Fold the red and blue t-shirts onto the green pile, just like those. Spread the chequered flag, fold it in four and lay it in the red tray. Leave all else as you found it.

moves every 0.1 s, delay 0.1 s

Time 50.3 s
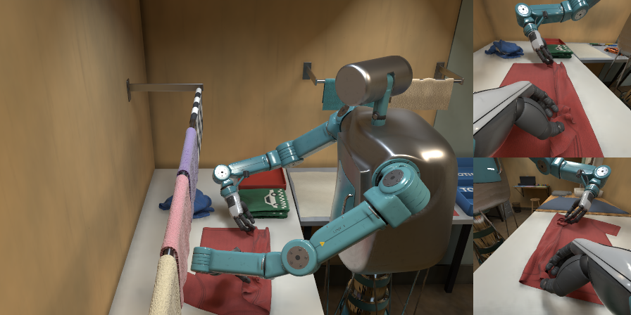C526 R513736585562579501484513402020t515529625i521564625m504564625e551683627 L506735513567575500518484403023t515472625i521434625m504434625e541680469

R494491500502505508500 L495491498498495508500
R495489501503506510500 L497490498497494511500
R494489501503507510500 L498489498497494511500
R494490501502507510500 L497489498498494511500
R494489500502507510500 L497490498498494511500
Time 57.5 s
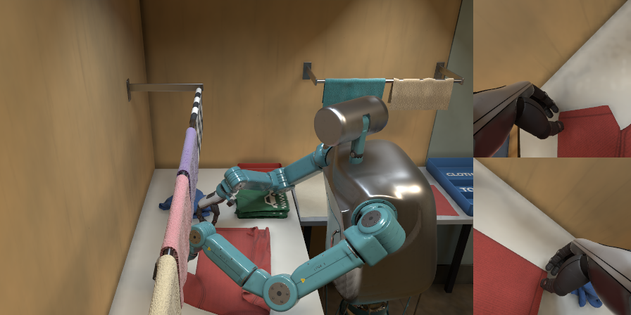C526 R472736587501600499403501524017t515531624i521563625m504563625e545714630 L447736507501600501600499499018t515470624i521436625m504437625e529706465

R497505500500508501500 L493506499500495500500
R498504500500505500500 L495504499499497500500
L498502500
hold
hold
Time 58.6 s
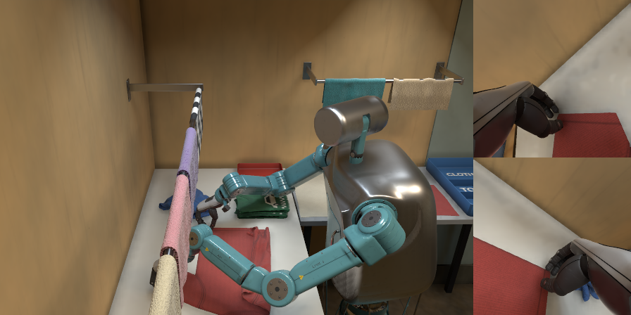C526 R471740587500600500406500534016t515532624i521563625m504563625e545716626 L445740507500600500600500507014t515466624i521437625m504437625e529706469

R500505500i500499500m500499500 L501506501t500502501
R501505500i501499500 L501506501500499500500t500499500i500501500m500501500
R501504500 L501504501t501494498i500504499m500503499
R500500500 L500500500500500500500i500504499
hold
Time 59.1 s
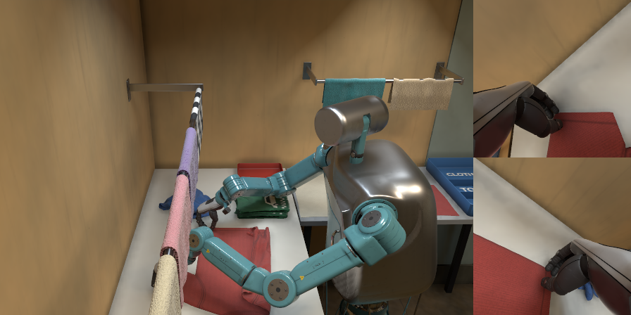C526 R471742587500600500406500534013t515533624i521561625m504562625e545717626 L445742508500600501600500509010t515465624i521439625m504439625e529707470

hold
Lt500499500
Rt500499500
Lt500499500m500501500
Lt500501500
R500501500 L501501500t500502501i500499501m500500501
R501502500 L501503500t500503501
R502503500 L502503500
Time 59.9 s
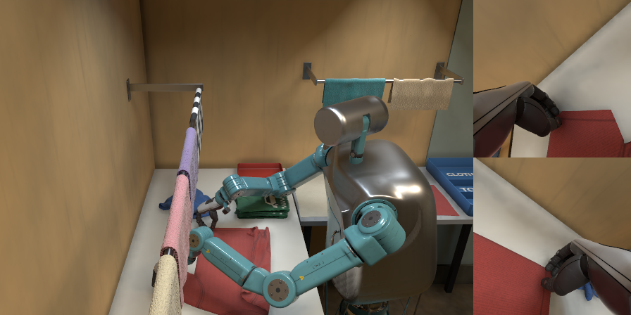C526 R471742587500600500406500534014t515532624i521561625m504561625e545717626 L445742508500600501600500509005t516461623i521442624m504442624e530707469

L502504500t500500501i500501500
R501503499t501506499i499496499m500498500 Lm500501500
R501503499t501513496i499491497m500496498 L502504500t500498500i500502499m500502499
R502503499t502523491i499485494m500492497 Lt500493498i499505498m500504499
Rt503526487i499483492m500491496 L502504499t501489496i499508497m500505498
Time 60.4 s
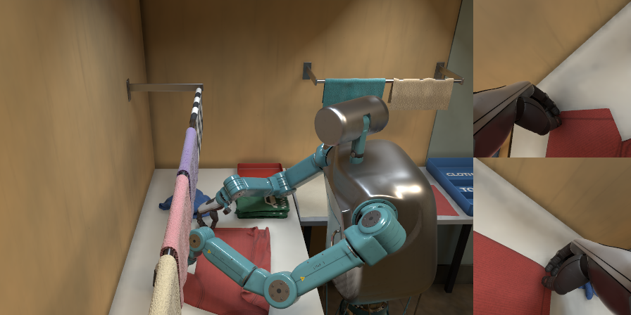C526 R472742587500600500406500534006t516538623i521557624m504559624e546717626 L446742508500600501600500509003t516460623i521442625m504442625e530708469

R501502500t503520490i499486494m500493497 Lt502485494i499510496m500506498
R501502500t504518491m500495498 Lt503483492i500512495m500506497
R501503500t505518491i501484493 L501502500t504479489i499515493m501507497
R501503500500500500500t506519490i502483492m501495498 L502502500t504479489i499516493
R502503500t506520490i501483492m501494498 L502503500i499517493m500505498
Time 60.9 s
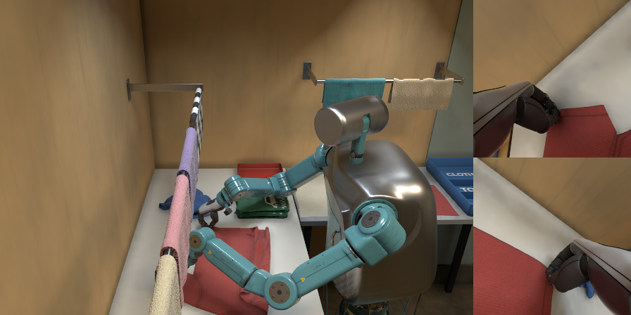C526 R472742587500600500406500534000t513548620i519554623m504553622e546717626 L447743508500600501600500509000t514452620i520446623m504449622e530708469

Ri499483492 L501504499t505479489i501518492m500506497
R501504499 L502504500i497518492m500507497
R501504499t505520489i499482492m500493497
Lt505481489
R501504500 Li497515492m501508496
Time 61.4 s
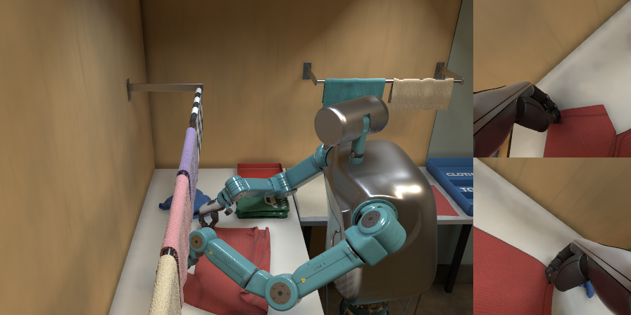C526 R473742586499600500406499534000t513548620i520554624m504552623e547718626 L447743508499600501600501509000t514449619i522450623m504448623e531709468

Rt505520489i498483492
hold
Rt505520489m501493497 Li497514493
Ri500482491
hold
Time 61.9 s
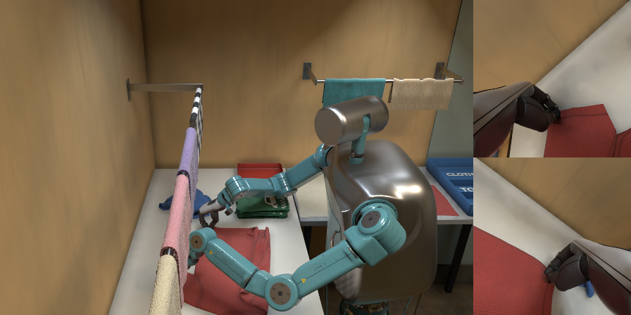C526 R473742586499600500406499534000t513549620i519552624m504552623e547718626 L447743508499600501600501509000t514448619i522451623m504448623e531709468

Rt506521489
L501502500i499515492
R501502500 L502500500499500500500
R502502500500500500500 L502499500
hold
Ri499481491m500492496 L501499500500501500500
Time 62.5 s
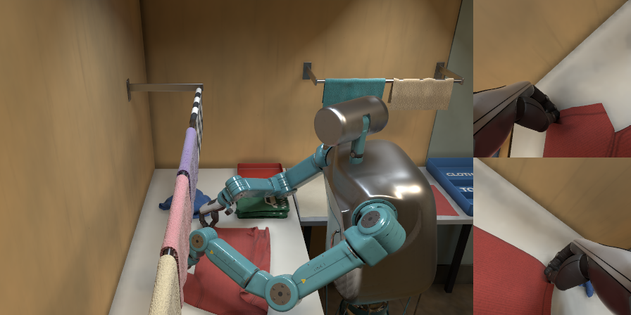C526 R473742586499600500406499534000t513549620i520552624m504552623e547718627 L448743508499600500600501509000t513449619i520451623m503448623e531709468

Lm501509496
hold
R500500500500500500500t506521488
Rm502492496
Lt507480489
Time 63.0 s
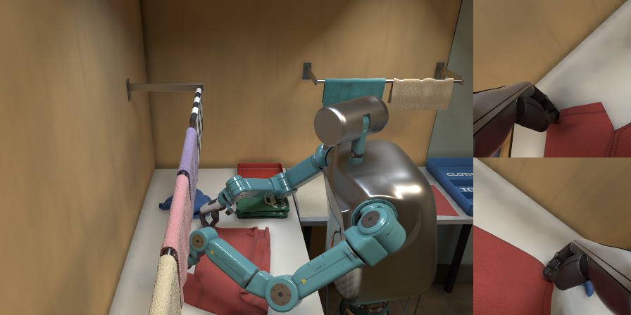C526 R473742586499600500406499534000t513550620i522550624m503552623e547718627 L448742508499600500600501508000t512449619i520451623m503448623e531709468

L500500500
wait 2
R500500500 L500499500
R500499500 L501497500
R501497500500500501500 L501494500500501500500
R501496500 L502493500
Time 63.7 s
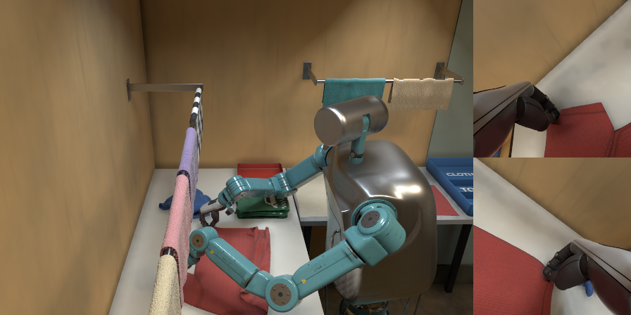C526 R473742586499600500406499534000t514550620i522550624m505552624e547718627 L448742508499600500600501508000t512448620i520451623m503448623e531709468

R501496500501500501500 L502493500500501499500
R501496500 L502493500500501499500
R501496500 L502493500
R501497500500500501500 L502494500500501500500
hold
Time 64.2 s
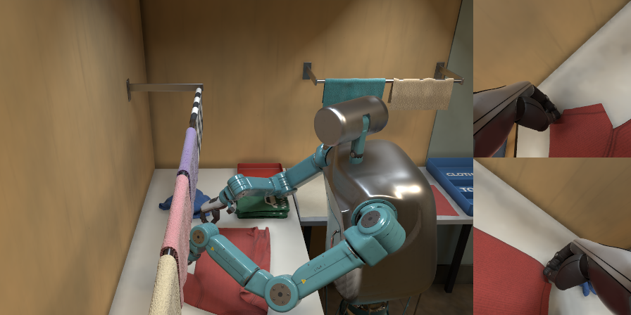C526 R474740586497600501406497534000t514550620i522550624m505552624e547717627 L449738508500600500600500506000t512448620i520451623m503448623e531708467

hold
R500500500
Rt505520489i497483491m500492496 Lt506482490i499514493
Rt503513494i498489495m499495498 Lt504489493i500509496m502505498
Rt502505497i499494497m499498499 L501499501t503496497i501503499m501503499
R501498500t501498500i500499500m499501501 L503497501500501501500t501504500i500498501m501500501
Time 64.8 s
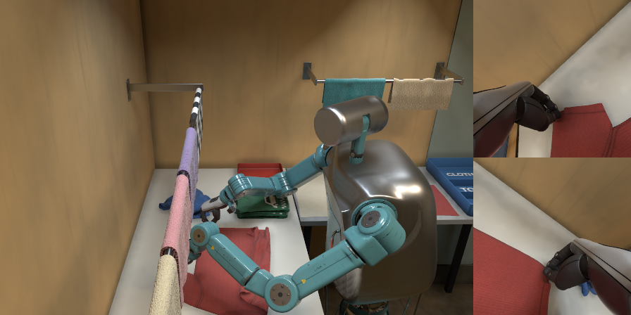C526 R474739586497600501406497534000t514549620i522551624m504552624e547717627 L450737508500600500600500506000t514449619i522451623m504448624e531708467

R503497500501500501500t500492502i500503502m500503502 L505494500500501502500t500510503i500494503m500498502
R504496500501500502500 L507493499500502503500t500509503i500495503
R505496500501500502500 L508491500500502504500t499508502
R505495500501500502500t500495502i500498500m500497500 L508491501500502504500t499508502i501502500m500501501
R504496500501500502500 L508491501500502503500t500504501
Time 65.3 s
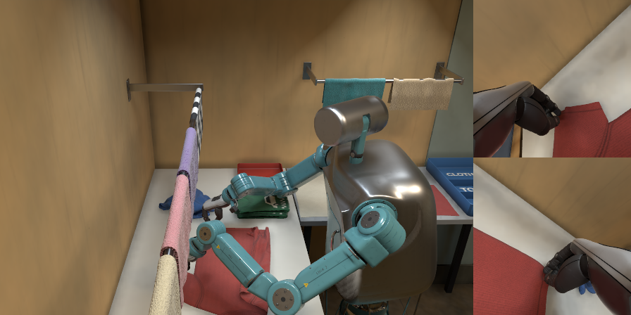C526 R476737587494600502406494534000t513542622i522554626m504555626e548718628 L453733508495600500600505503000t513458622i523445627m504447625e532710464

R503497500t501498502i499497500 L507493500499502502500t500503501i500503499m500502500
R503498500501500501500t501500501 L504494500500501502500t501501501i499502500
Rt501502501m500499500 L502497500500501501500
Rt501504500 Lt501500501i499501500m500501500
Rt501503499i499498499m500498499 Lt501499501
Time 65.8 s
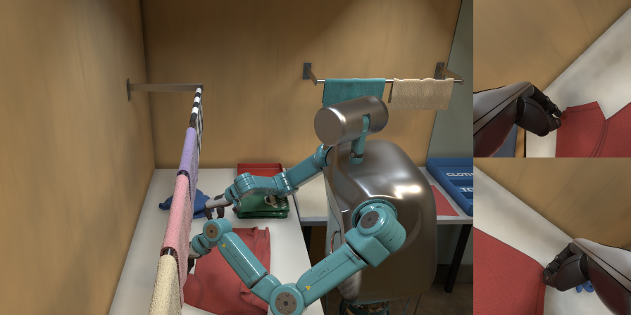C526 R477736587492600504406491534000t514540625i521550626m504551626e548718628 L455731508491600500600509500000t514462623i523448626m504449626e534711462

Rt503516494i499490495m501494497 Lt501498501i499501500
Rt502513495i499492496m501495497 Lt501497500m501501499
Rt502511496i500497499m500497499 L499500500t501500500i499493500m501495499
R499500500t502506497i500501500m500501500 L498502500500499500500i500493501
R498501500499500499500t501500499i501506501m500505501 L497503500500499499500t501502500i500496499
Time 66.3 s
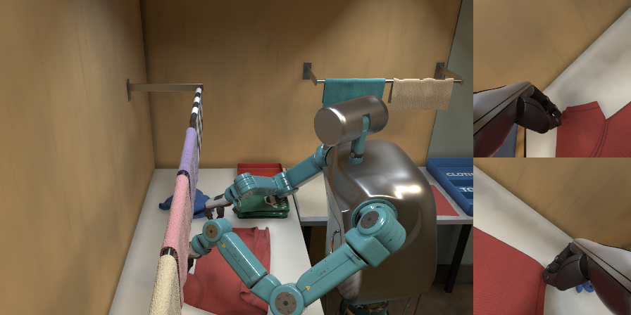C526 R477736587492600504406491534000t513541624i521548625m504549624e548718628 L455731508491600500600509500000t515460624i521446626m504447625e534711462

R497502500499500498500t501494500i501511501m500509501 L495505500500498498500t500503500i500498499m500496500
R496502500499500498500t501496501i501510502m500505501 L493507500500498498500t500504500i500498499m500496500
R495502500499500498500t501493501i500510500m500507500 L492508501500497498500t500505500i500496500m500496500
R495502500499500498500t500496501i499505500m500504500 L492508501500497498500t500504500i500496500m500496500
R495502500499500498500t500494500i499506499m500507500 L492508500500497498500t500505500i500495500m500496500
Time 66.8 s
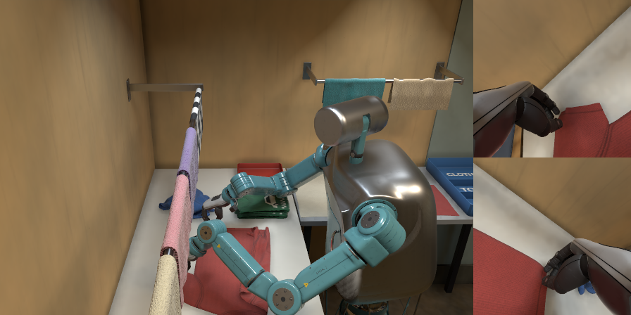C526 R475737586495600502406495534009t515535624i522559626m504558625e547717628 L452734508495600500600505505010t515466624i521441625m504441625e532710464

R496502500499500498500t500498500i500502499m500503500 L492508500500498497500m500496500
R496502500499500497500t501496500i500504499m500505500 L492507500501498497500t500504500i500496500m500496500
R496502500m500503500 L493507500501498498500t500504500i500496500m500496500
R497501500499500498500t501496500i499504500m500504500 L495505500500498499500
R498501500 L496503500
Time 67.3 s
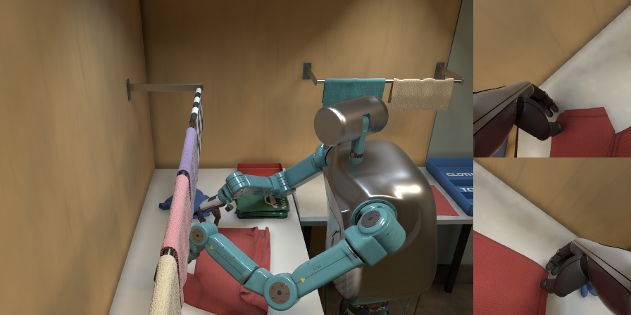C526 R473738586499600500406499534020t515529624i521564625m504564625e545717626 L448738508500600500600500509022t515472624i521435625m504434625e530708468

Rt500498500 L498501500500499500500
hold
hold
R500500499500502500500
R500500499500505500500
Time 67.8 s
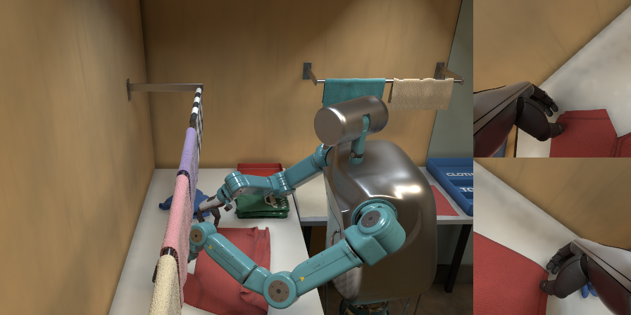C526 R473738586500600500406500534024t515527624i521566625m504566625e545717626 L447738508500600500600500510024t515472624i522434625m504434625e530707469

R500500499500508500500 L500501499
R499500499500510500500 L501501499
R499500498500513500500
R499501497501516500500 L501500500
R499501498501518500500 L502501500
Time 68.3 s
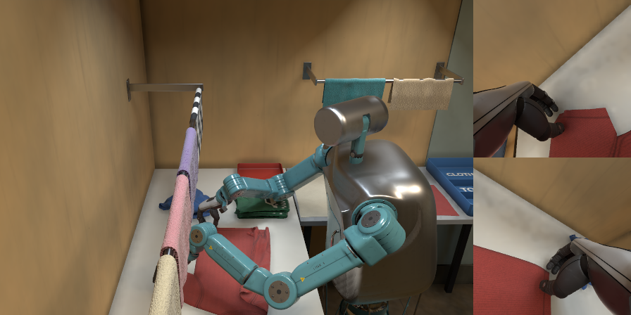C526 R473738586500600499414500551024t515527624i521566625m504566625e543717622 L447739508500600500600500510024t515472624i522434625m504434625e530708469

R499501498500519500500
R498500497500519501500 L501501500
R497499496500518501500e499509464 L501500500
R498499496500518500500e510519439 L502501500
R500502497500519499500e512515438
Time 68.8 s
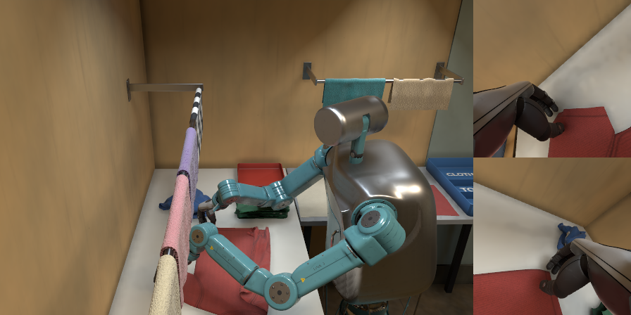C526 R471738584499600499435500576024t515527624i521566625m504566625e540719609 L448739508500600500600500510024t515472624i522434625m504434625e530708469

R501503498501520499500e507505450 L502501499
R500502499502519500500e502498460
R499501498501518500500e500495465 L502501500
R499500497501517500500e498492471
R499501498501515500500e497491477
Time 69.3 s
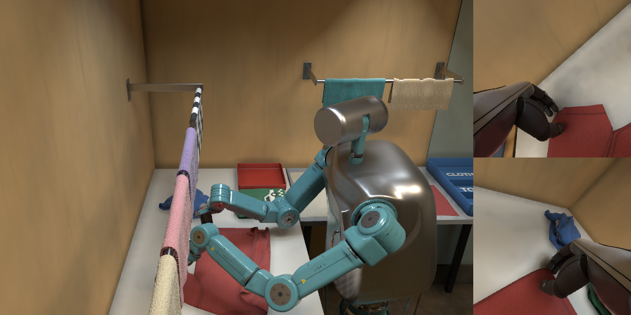C526 R471739583500600499465501594024t515527624i521566625m504566625e543722583 L449739508500600500600500510024t515472624i522434625m504434625e531709468

R499501498501512500500 L501501500
R499500499501509500500e498494488
R500500499500506501500
R500500499500503500500
hold
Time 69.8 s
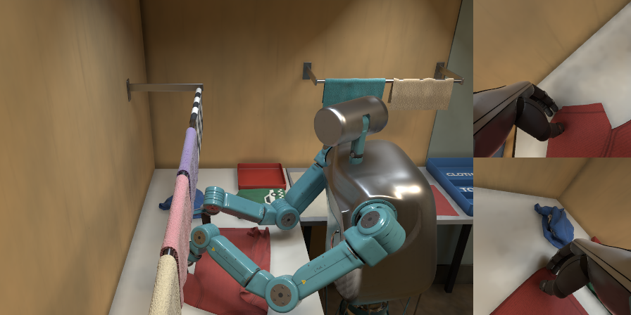C526 R471739582500600500482500598024t515527624i521566625m504566625e541718575 L449740508500600500600500510024t515472624i522434625m504434625e531709468

R500500500
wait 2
R500501500 L500501500
R500503500 L500503500
R500505501 L500505500500501499500
R500506501500500501500e501502505 L500505501
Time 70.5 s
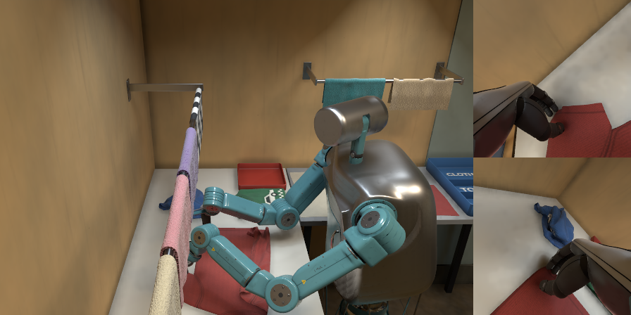C526 R471740582500600500482500598024t515527624i521566625m504566625e541718575 L449740508500600500600500510024t515472624i522434625m504434625e531709468

R500506500e500502507 L500505501
R500506500e500502506 L501505501
Re500501504 L501504500
R500500500 L500500500
hold
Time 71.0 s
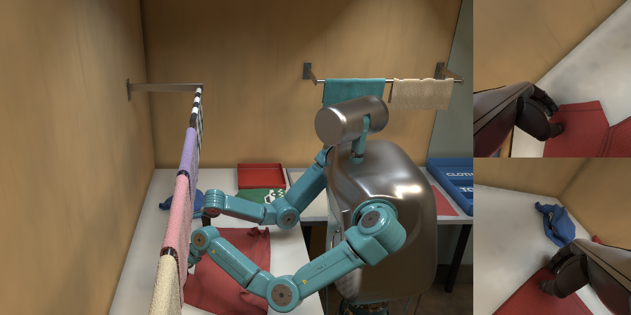C526 R471742582499600500482500598024t515527624i521566625m504566625e542719577 L450742508500600500600500509024t515472624i521433625m504434625e532710468

Lt500501501
Rm500501500 Li499500501
hold
Lt501501500
hold
R500501500 L500502499
R500502500
R500503500m500500501 L501503499
hold
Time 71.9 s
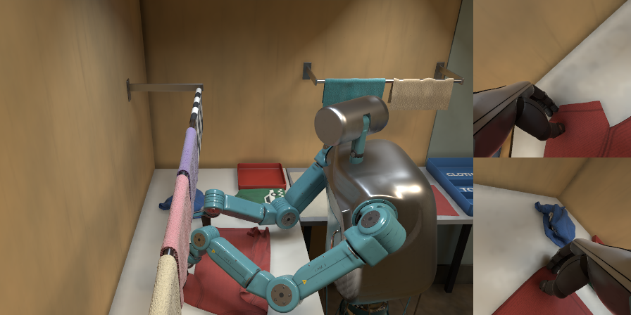C526 R471742582499600500482500598024t515527624i521566625m504567625e542719578 L450742508500600500600500509025t515473625i521434626m504434625e532710468

R500503499t500501500 L501504500t500498499i501503499m500499500
Rt501509498i500495499m500498499 Lt500493499i500506499m500501500
R500504499t501517495i500490497m500495498 Lt501488497i500509497m500503499
Rt502520494i500488497m500494498 L500504500t501484496i499511497m500505499
Rt502523491i500485495m500492498 Lt502478492i499514495m500507498
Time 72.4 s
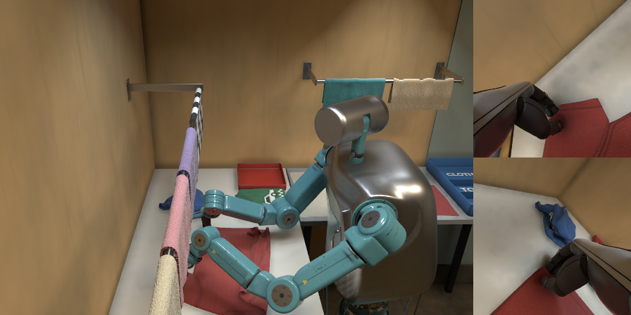C526 R471742582499600500482500598008t516538622i521560623m504563624e542719577 L450742508500600500600500509012t516465623i521441624m504435624e532710468

Rt502518492i500488495m500493498 L501503500t502482493i500512496m500507498
R499502500t501514494i499489496 Lt501487495
R499503500t501510496i499491497m500498500 L501504499t501490496i500509497m500502500
Rt500506498i499493498m500500501 L500504500t500494498i499507498m500500501
Rt500501500i500496499m500501501 Lt500497499i499505499m500499501
R500504500t500499501i500498500m500502501 Lt499500500i500503500m500498501
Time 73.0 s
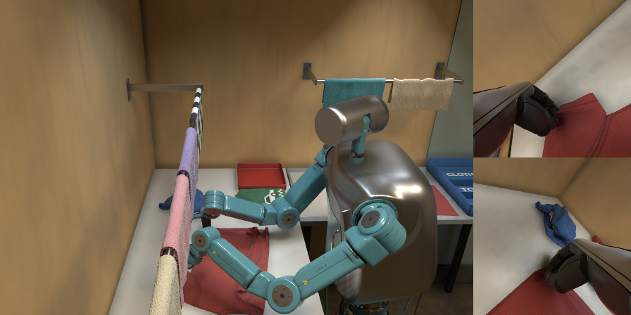C526 R471742582499600500482500598000t516544620i521557623m504556623e542719577 L450742508500600500600500509000t516459621i521444624m504442623e532710468

Rt500497502i500499501m500502502 Lt499502501i500501500m500498501
Rt500501500i500497500m500501501 Lt500498500i500503500m500499501
Rt500503499 L501505500i500503499
R500504499t501510496i500492497m500497499 Lt501489496i499508497m500503499
Rt502515494i499489496m500495499 Lt502481492i499513495m500506498
Rt503522489i499484493m500493497 Lt503475488i499517492m500508497
Rt503524488i499483492m501494497 L501504499t503474487i499519491m500507497
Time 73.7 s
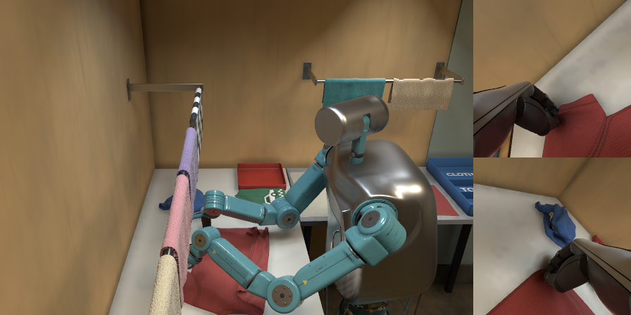C526 R471742582499600500482499598000t516543622i521556624m504554623e542719577 L450742508500600500600500509000t516459622i521445624m504445623e532710468

R500504499t503524487i499482491m501494497 L502505500t503474487m500505498
Rt503524488i498482492 Lt503474487i497520491m500504498
R500503498 Lm500505498
Ri499481492m500494498 L501504499t504474486i498522490
R500504499t505524487 Lt505473486
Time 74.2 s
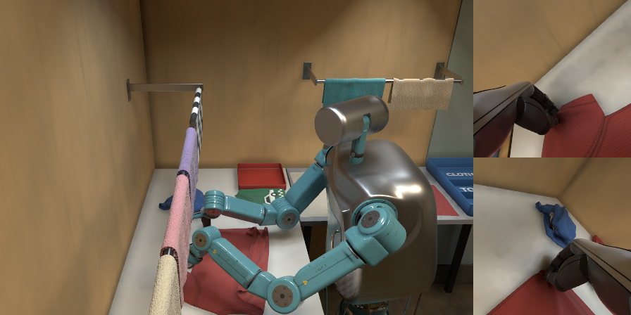C526 R471742582499600500482499598000t515545621i518556624m504554623e542719577 L450742509500600501600500509000t515457622i520445625m504447622e532710468

Ri500480491m500493497 Lm501506498
Rt503525487m500493497
R500504500 Li497522489
L501505500
Ri498480491m501493497
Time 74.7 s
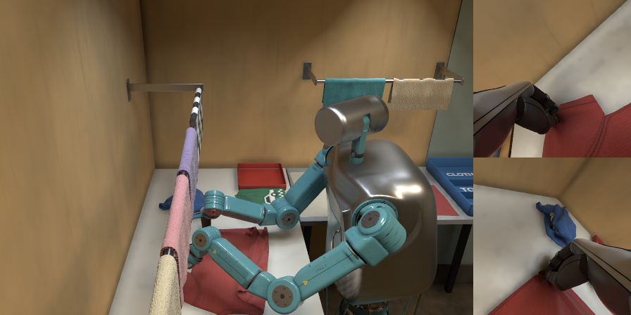C526 R471742581499600500482500598000t515546621i521554624m504552623e542719577 L450742508500600501600500509000t515456622i522446625m504447623e532710468

hold
Rt504525486 Lt505474486
Rt504526486m501492496
Lm501507497
Li498523489
R500503500 L500504499
R500501500501499499500i497480490 L501501499499500500500
R501498501502497499500 L502498500499501500500t504473486
R503495502502495499500t504527486e504503499 L503493500500502501500
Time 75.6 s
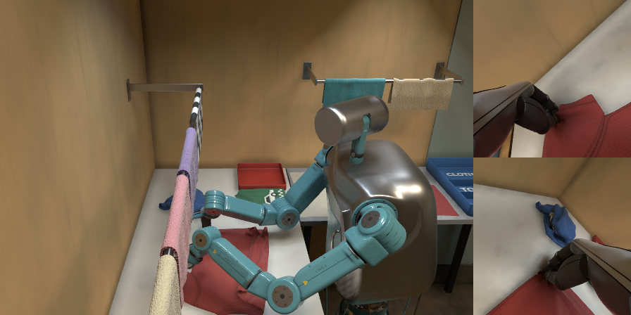C526 R471742582499600501482499598000t516545622i522553625m504552623e542719577 L451742508500600500600500509000t515456622i522447625m505447623e532710468

R504492503502494501500 L504489500500502502500
R505491502501493503500 L505487499500502503500i497522489m500508496
R505493503500493504500e509510511 L506488500499502503500
R506494503499493505500e509511514 L507488500500503502500
R506495503499493505500e509511515 L508489500500503502500
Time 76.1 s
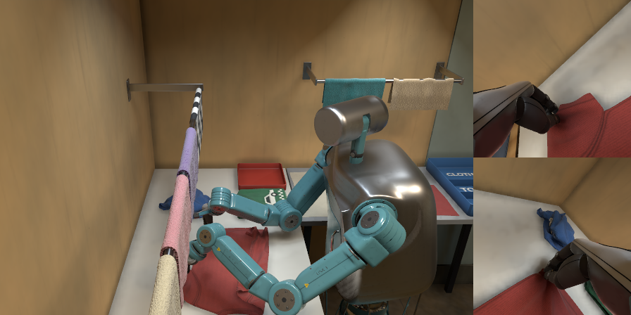C526 R473738583496600503471496596000t515546622i521554625m504552624e545722579 L453737508496600499600504505000t515456622i522446625m505447624e533711465

R506495502499492505500e509510515 L508489500500503502500
R506497501499493504500e508508514 L507491500500502502500
R505499501499496503500e505505512 L506494500500501502500
R503500501500498501500e502503509 L504497500
R501500501500499500500
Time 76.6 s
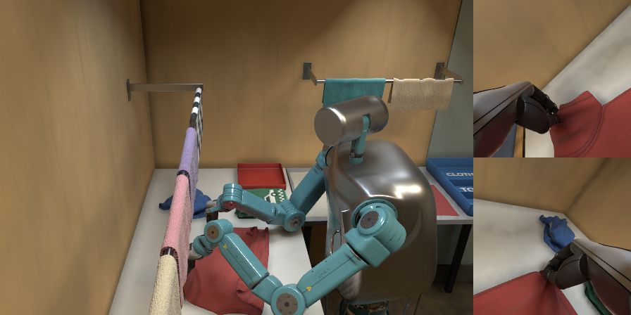C526 R476736584487599500460495592000t515546622i521554625m504552624e549727587 L457732508492600500600508501000t515456622i522446625m505447623e535712462

hold
hold
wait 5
L500501500
R500501500e503497500 Le502496499
Re506493500 Le505493500
